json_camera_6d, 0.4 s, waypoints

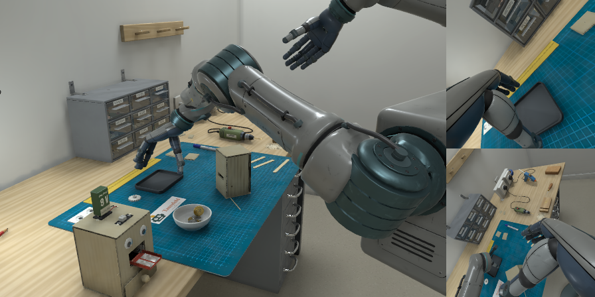R 158 -243 918, -84 54 5, 16 17 97, 93, tips 15 -10 122, 21 103 119, 4 105 123, -13 105 119, -28 101 98. L -170 51 1030, -7 99 13, 94 11 -33, 93, tips 15 10 122, 21 -104 119, 4 -105 123, -13 -105 120, -28 -101 99. Camera 453, -1 -94 -35
{"right": {"position": [0.158, -0.243, 0.918], "rotation": [-0.515, -0.825, 0.232, 0.162, 0.172, 0.972], "gripper": 0.093, "thumb": [0.015, -0.010, 0.122], "index": [0.021, 0.103, 0.119], "middle": [0.004, 0.105, 0.123], "ring": [-0.013, 0.105, 0.119], "little": [-0.028, 0.101, 0.098]}, "left": {"position": [-0.170, 0.051, 1.030], "rotation": [0.336, -0.098, 0.937, 0.939, 0.110, -0.325], "gripper": 0.093, "thumb": [0.015, 0.010, 0.122], "index": [0.021, -0.104, 0.119], "middle": [0.004, -0.105, 0.123], "ring": [-0.013, -0.105, 0.120], "little": [-0.028, -0.101, 0.099]}}

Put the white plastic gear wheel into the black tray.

{"right": {"position": [0.157, -0.243, 0.918], "rotation": [-0.516, -0.825, 0.232, 0.164, 0.171, 0.972], "gripper": 0.093, "thumb": [0.015, -0.010, 0.122], "index": [0.021, 0.103, 0.119], "middle": [0.004, 0.105, 0.123], "ring": [-0.013, 0.105, 0.119], "little": [-0.028, 0.101, 0.098]}, "left": {"position": [-0.206, 0.069, 0.960], "rotation": [0.124, -0.489, 0.863, 0.992, 0.055, -0.111], "gripper": 0.093, "thumb": [0.015, 0.010, 0.122], "index": [0.021, -0.103, 0.119], "middle": [0.004, -0.106, 0.123], "ring": [-0.013, -0.105, 0.120], "little": [-0.028, -0.101, 0.099]}}
